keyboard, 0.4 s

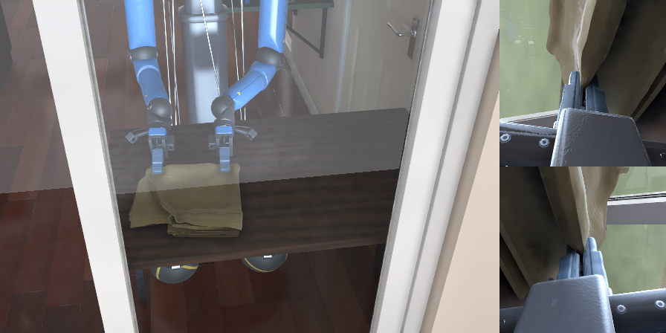R -264 972 1358, 5 39 -92, 2 -92 -39, 8. L -70 972 1368, 5 39 -92, -2 92 39, 7. Base. Camera 1037, 0 58 82, 100 0 0

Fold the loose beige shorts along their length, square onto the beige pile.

R> a1 f3 w5 x4 L> a1 f3 w4 x2
